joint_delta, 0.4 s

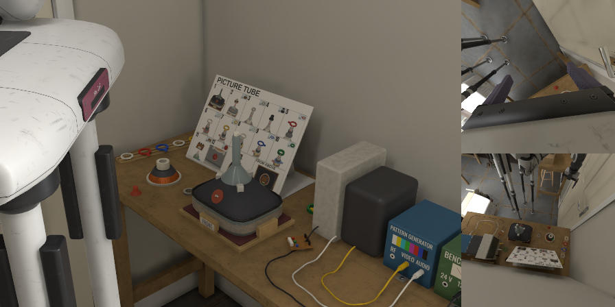R joints -88 111 70 111 66 102 -138, 607 198 1115, 0 6 -100, 95 31 2, 110. Torso joints 642. Base. Camera -714 -422 1635, 90 3 -44, 4 -100 0

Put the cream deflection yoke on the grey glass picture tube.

R545491503512534502632500
